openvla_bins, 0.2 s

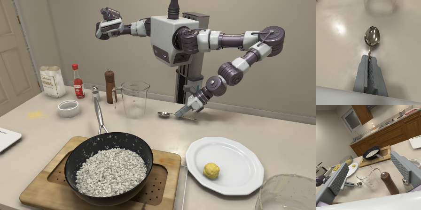R -236 -354 981, 6 59 -80, -97 21 9, 104. L 83 52 941, -74 58 34, 18 -32 93, 6. Camera 544, 3 -85 -52

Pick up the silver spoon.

128 129 128 128 128 128 157 128 128 128 128 128 128 0
